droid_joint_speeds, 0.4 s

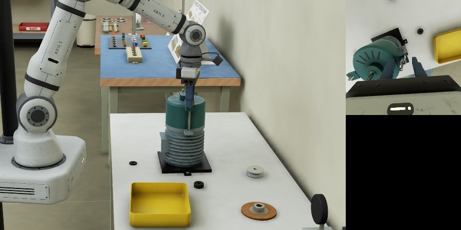R joints -20 16 105 0 59 26, 513 168 973, 0 0 -100, -9 -100 0, 43. Torso joints 407. Base. Camera 558 -1609 1531, -5 95 -32, 100 6 3

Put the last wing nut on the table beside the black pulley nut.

[0.00, 0.00, 0.00, -0.01, 0.00, 0.36, 0.94, 0.000, 0.000, 0.000, 0.000]
